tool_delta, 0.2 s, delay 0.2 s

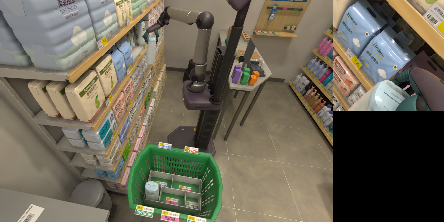R -109 464 1251, -12 99 -2, -97 -12 -19, 49, tips 16 12 125, 21 76 125, 4 77 126, -12 71 122, -28 107 100. Base. Camera 1702, 1 69 72, 100 -2 0

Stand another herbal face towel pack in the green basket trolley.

R617536533510502478485t500505500i500498499m500499500r500498500l500499501 B500500500
